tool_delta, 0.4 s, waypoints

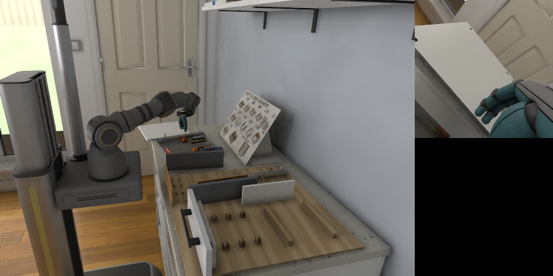R -120 557 1522, 2 100 1, -44 0 90, 30, tips 13 18 104, 20 61 105, 6 60 105. Base. Camera 627, 1 37 93, 100 -2 0

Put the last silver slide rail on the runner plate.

R501497498500500500501t500499500i500500500m500500500 B500439501
